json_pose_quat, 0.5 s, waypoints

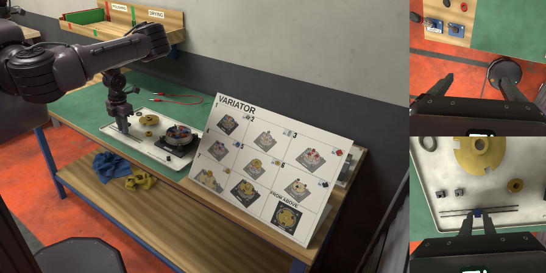R 427 -47 31, -1 -1 -100, -12 -99 1, 22. L 360 453 280, 0 0 -100, 0 -100 0, 110. Base. Camera -254 -843 661, 71 43 -56, 52 -86 0
{"right": {"position": [0.427, -0.047, 0.031], "rotation": [0.004, 0.998, -0.058, -0.003], "gripper": 0.022}, "left": {"position": [0.360, 0.453, 0.280], "rotation": [0.001, 1.000, 0.000, -0.001], "gripper": 0.110}, "base": [0.000, 0.000, 0.000]}

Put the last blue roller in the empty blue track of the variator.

{"right": {"rotation": [0.003, 0.998, -0.057, -0.002], "gripper": 0.000}}
